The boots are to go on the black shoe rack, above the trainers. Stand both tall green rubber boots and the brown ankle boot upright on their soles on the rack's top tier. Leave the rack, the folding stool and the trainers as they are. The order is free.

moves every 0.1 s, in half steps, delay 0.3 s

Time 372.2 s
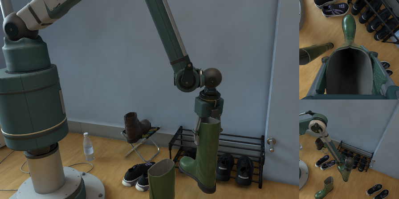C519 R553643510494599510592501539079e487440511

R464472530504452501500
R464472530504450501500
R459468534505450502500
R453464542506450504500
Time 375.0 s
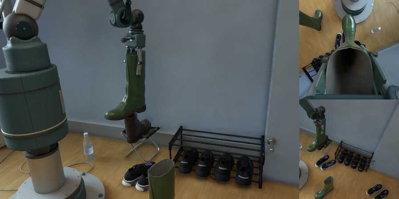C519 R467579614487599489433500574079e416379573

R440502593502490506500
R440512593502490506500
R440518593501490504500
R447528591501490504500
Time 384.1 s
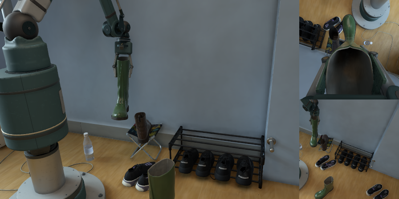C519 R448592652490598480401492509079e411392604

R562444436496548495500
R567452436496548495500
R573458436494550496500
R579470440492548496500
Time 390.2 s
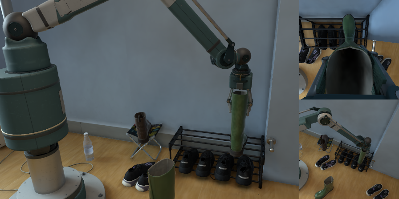C519 R613635571504599509592500460079e495458548

hold
hold
hold
R500496500
hold
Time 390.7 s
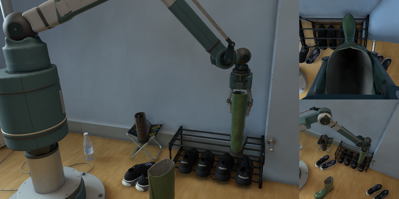C519 R613635571504600509592500460079e495458548

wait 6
R500500500500500500540
R500500500500500500540
R500500500500500500540
R501498502500500500540
R501498502500500500540
R500500500500500500540
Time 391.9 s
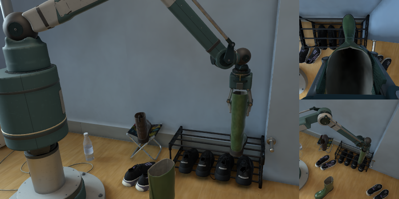C519 R613635571504599509592500460079e495458548

R499500498500500500530
R500500500
R500500500
hold
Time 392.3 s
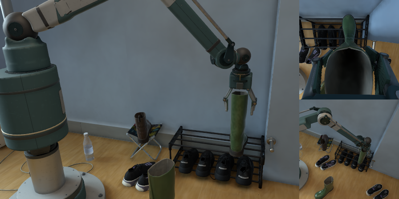C519 R613635571504599510592500461120e495457548

R500498500
R501484502499502503500
R501464502
R501436502
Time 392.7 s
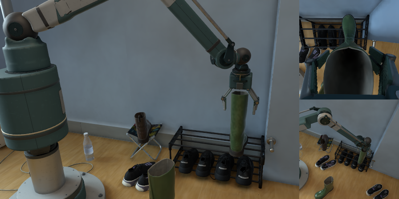C519 R613635571504599510592500461140e495457548

R500410500
R500390500
R498386501
R477404512499496503500
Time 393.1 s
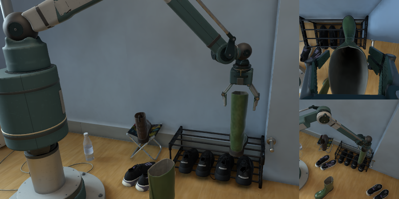C519 R613627571503600509592501460140e493452548

R450432526496492506495
R425478539494488506500
R404516547494484508493
R394536554494482513500
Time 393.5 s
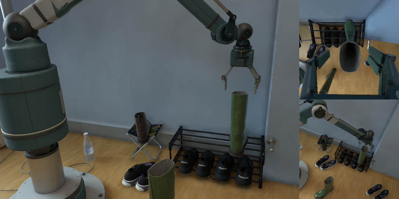C519 R611603572502600509592502461140e485436548

R392538553493482515500
R394538554493482515497
R394538554493484515495
R394538554491484516500
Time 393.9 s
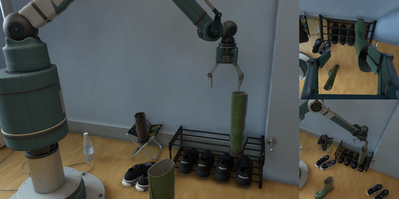C519 R591604582497600504596504471133e479427555

R394538554491482516500
R394538554493482515500
R396538554493484515500
R396538554490484514500
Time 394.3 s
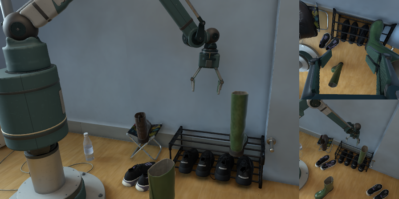C519 R568612593489599497598510483128e475426565

R394538554490484514497
R394538554492484513500
R392538555492484513500
R392538555489484512500
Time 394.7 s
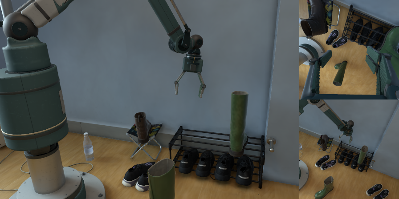C519 R542621607482598487598517496128e471428581

R394538554489482512500
R396538554489482512500
R395536552491484512500
R405534549491486512500
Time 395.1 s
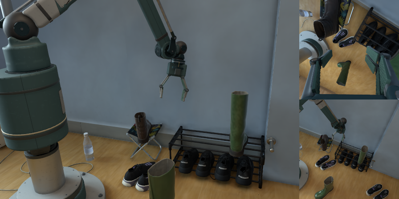C519 R518629618479595477597523507125e465432597

R417530542493488511500
R439522532494492508500
R459514521496496508500
R479510512
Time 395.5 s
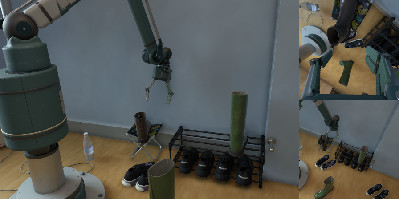C519 R499635627477592468594529517125e460437609

R492504503501500504500
hold
hold
R503518501500502500506
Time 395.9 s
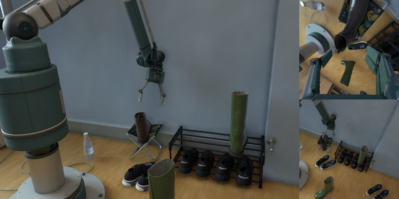C519 R489639633476590464592533520125e457441616

R504534501502504499507
R504542501
R502544499
R500546500
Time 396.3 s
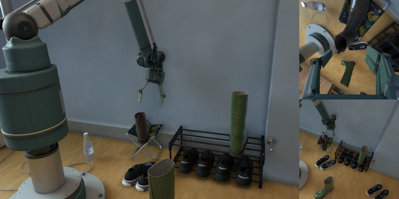C519 R489640633475590464592533520125e457442616

R500544500
R500542500
R501544502
R501544502
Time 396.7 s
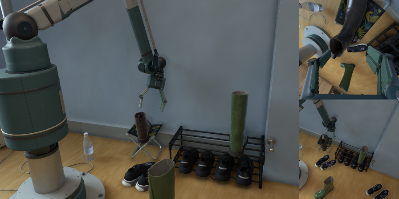C519 R489650632475590465592533519132e461450618

R500544500
R500536500
R500530500500500500460
R500516500500500500460
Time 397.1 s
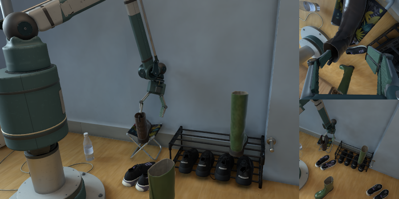C519 R489660633475590465592533519132e464459621

R500506500500500500460
hold
hold
R500498500500500500460
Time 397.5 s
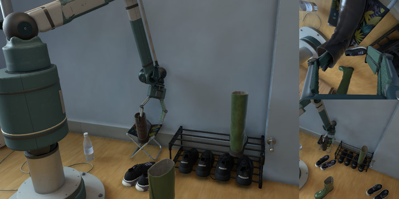C519 R489667633474590465592533519132e465466622

R500500500500500500460
R500500500500500500460
R500500500500500500460
R500500500500500500460
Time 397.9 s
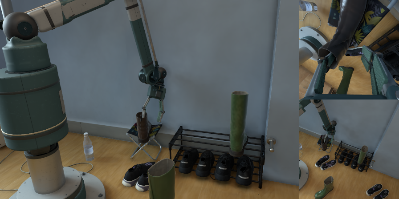C519 R489667633475590465592533519092e465466622

R500500500500500500460
R500500500500500500460
R500500500500500500460
R500500500500500500460
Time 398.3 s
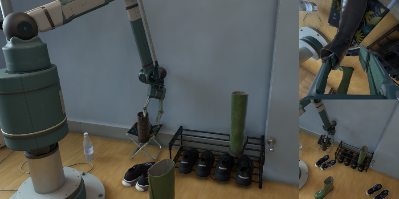C519 R489667633475590465592533519070e465466622

R500500500500500500460
hold
R500500500
hold
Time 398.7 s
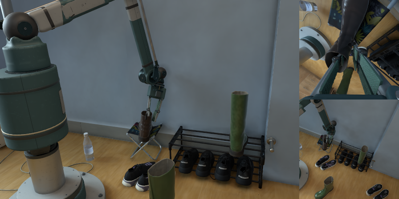C519 R489667633475590465592533519020e465465622

R500496500
R500480500
R500458500
R500434500
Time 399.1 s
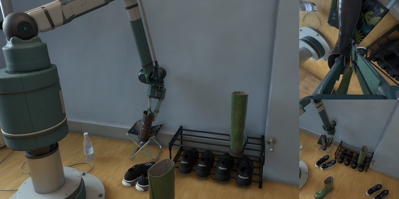C519 R489667633475590465593533519015e465465622

R500416500
R500408500
R500412500
R500432500
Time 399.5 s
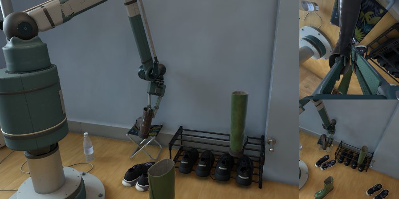C519 R489659633475590464593533518015e463458621

R500454500
R500478500
hold
hold
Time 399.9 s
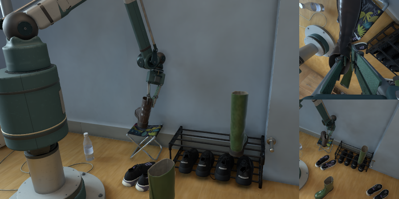C519 R489640633476590465593532519014e458442616

hold
R516500492503504501500
R536502481504508499500
R557506469503512497500
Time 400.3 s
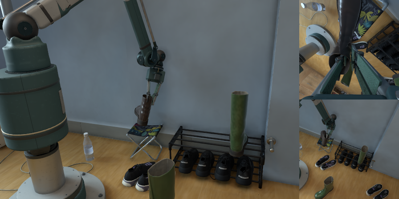C519 R489638633475590464593533519014e457440615

R571508462502514493500
R582512456501516491500
R587512452502518489500
R591512451502518489500
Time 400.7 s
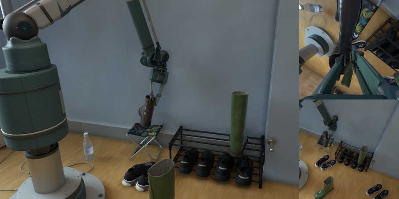C519 R497639629475591467594530513014e461441611

R591512451500518489500
R591512451500516487500
R591512451500516487500
R591512451500518487500
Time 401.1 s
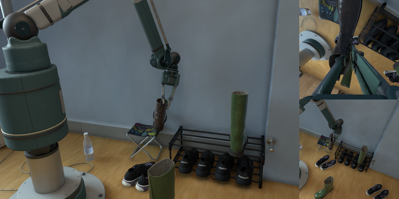C519 R516642618478593471597523499014e470444601

R587512452498518488500
R578510457498514488500
R568512463500512489500
R543516478502508493500
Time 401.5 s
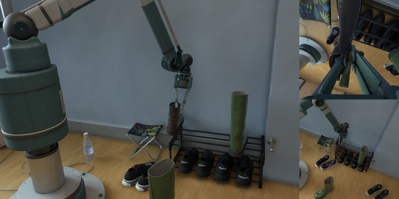C519 R536646608481594473598515485014e478449591

R522518490
R508512497
hold
R499498503502500499500
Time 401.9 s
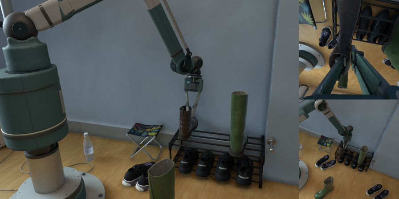C519 R551650600485595474596508474014e484456585

hold
hold
R500510500502502499500
R499526498502504499500
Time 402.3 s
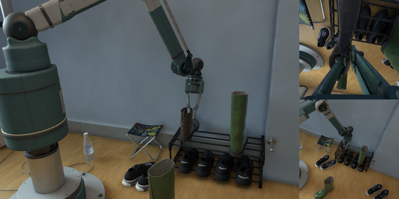C519 R551651599486595473596507475014e484456585

R499534498502506499500
R500534500
R500532500502504499500
R497524499
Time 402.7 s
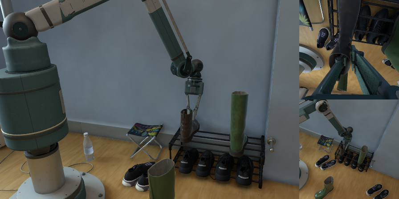C519 R551655599486595473596507473014e485459586

R497512499504502501500
R500500500
hold
R500496500500500500500
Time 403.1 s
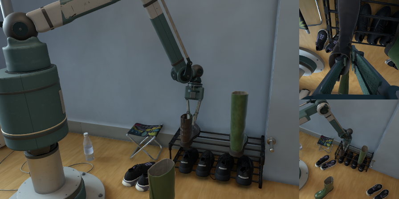C519 R551662599486595474595506470014e487465586

hold
hold
R501502502
R501506502
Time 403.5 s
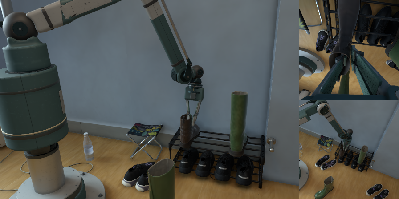C519 R551663599486596475595506470014e487465586

R500510500
R500496500
R503496501
hold
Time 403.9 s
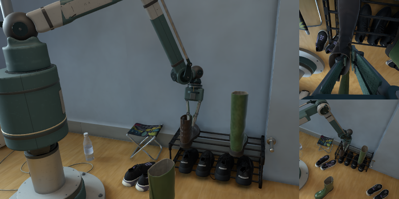C519 R551663599486596475595506470014e488466586

hold
hold
hold
R500502500
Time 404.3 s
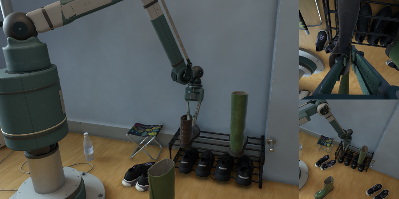C519 R551663599486596475595506470014e488466586

R500504500
hold
R501504502
hold
hold
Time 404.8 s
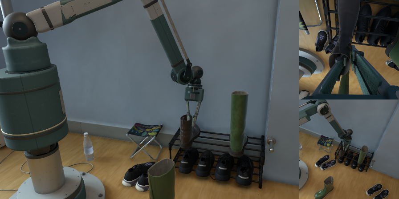C519 R551663599486596475595506470014e488466586

R500498500
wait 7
R500496500
hold
hold
hold
R500502500500500500531
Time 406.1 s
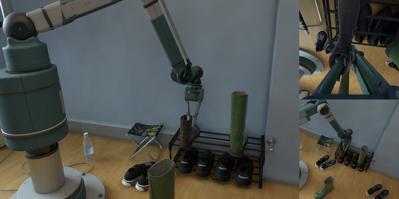C519 R551663599486596475595506470014e488466586

hold
hold
hold
hold
hold
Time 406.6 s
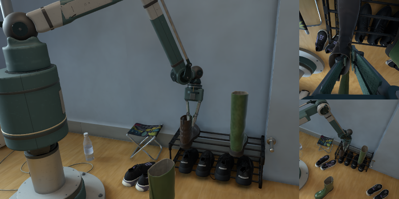C519 R551663599486596474595506470019e488466586

R500498500
R501482502
R501464502
R500438500
R499418498500500500509
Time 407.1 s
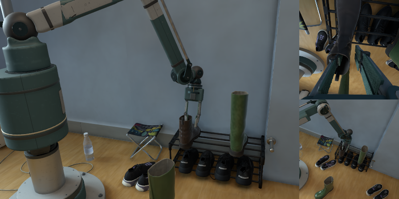C519 R551663599486596474595506470045e488466586

R495410479504496501500
R487420452509490501528
R478450419513482502500
R470486398516476503540
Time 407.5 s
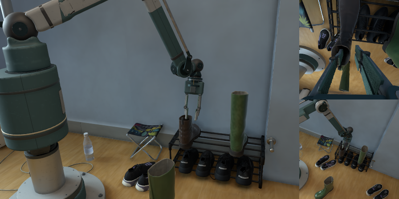C519 R551650599486596475595506470046e484455584

R468502386518474504530
R468502384518474504524
R468500384517476507500
R468500386517476507514
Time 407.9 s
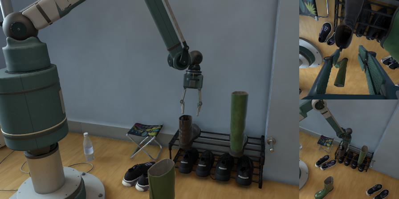C519 R546639580488598484598510486091e482437566

R468502386517474507500
R468502386516474509506
R468502386514474510500
R468502384514474510500
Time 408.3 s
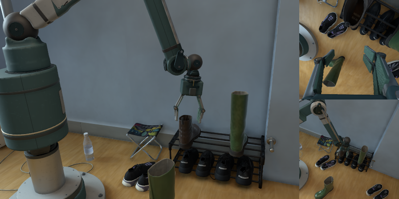C519 R540639557487599495599513504117e484434550

R468502384515476512500
R468502384513476512500
R468502384513474512500
R467502389513474512500
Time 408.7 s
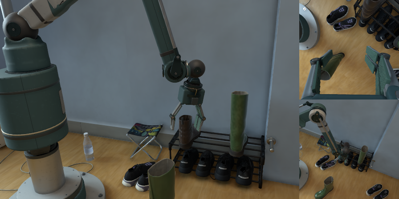C519 R533639532482598506595516527123e485433528

R471502400511476513500
R476500413508480512500
R483502434505484509500
R488502455502490506500
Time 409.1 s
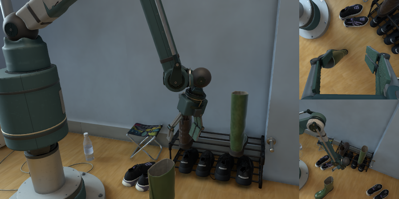C519 R526640507472595514587518546123e485436507

R495502479499494504500
hold
R500500500
hold
